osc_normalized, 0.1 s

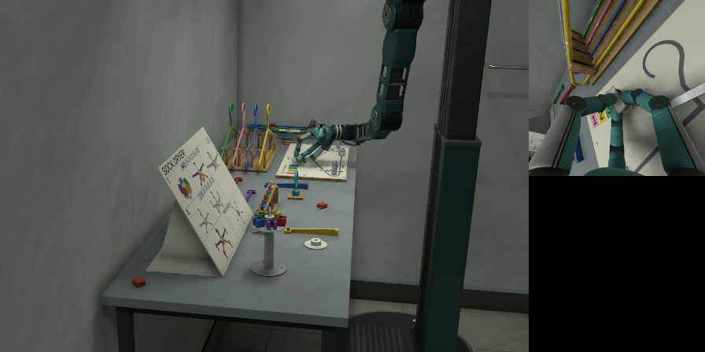R 400 -234 882, 76 18 -62, -60 -14 -79, 10, tips 0 -9 149, 14 8 152, -12 7 152. Base. Camera 278 2037 1528, 10 -95 -30, -99 -11 1

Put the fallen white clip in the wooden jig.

[-0.001, 0.001, 0.056, 0.000, 0.000, 0.000, 1.00, 0.000, 0.000, 0.000, 0.000, 0.000, 0.000, 0.000, 0.000, 0.000, 0.000, 0.000, 0.000]
